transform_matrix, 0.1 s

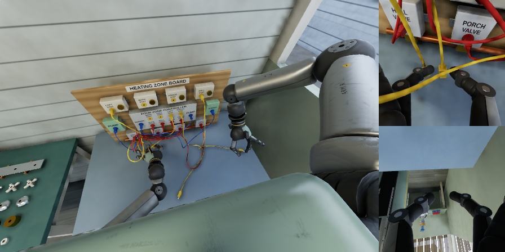R 328 -347 187, -57 -14 -81, 13 -99 8, 25, tips 0 -22 145, 23 102 129, 0 21 146, -23 103 129. L 536 114 61, 87 12 -47, 14 -99 1, 25, tips 0 22 145, 23 -103 129, 0 -21 147, -23 -103 129. Base. Camera 126 -19 775, 58 -14 -80, -24 -97 0
right matrix: 0.812 0.127 -0.569 0.328 0.059 -0.989 -0.136 -0.347 -0.580 0.076 -0.811 0.187; gripper: 0.025; thumb: 0.000 -0.022 0.145; index: 0.023 0.102 0.129; middle: 0.000 0.021 0.146; ring: -0.023 0.103 0.129
left matrix: 0.468 0.144 0.872 0.536 0.079 -0.990 0.121 0.114 0.880 0.013 -0.474 0.061; gripper: 0.025; thumb: 0.000 0.022 0.145; index: 0.023 -0.103 0.129; middle: 0.000 -0.021 0.147; ring: -0.023 -0.103 0.129
base: 0.000 0.000 0.000

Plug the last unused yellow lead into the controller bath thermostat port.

right matrix: 0.812 0.127 -0.569 0.328 0.059 -0.989 -0.136 -0.347 -0.580 0.077 -0.811 0.187; thumb: 0.000 -0.022 0.144
left matrix: 0.469 0.143 0.872 0.536 0.077 -0.990 0.121 0.114 0.880 0.011 -0.475 0.061; gripper: 0.026; thumb: 0.000 0.023 0.145; index: 0.023 -0.102 0.130; middle: 0.000 -0.020 0.147
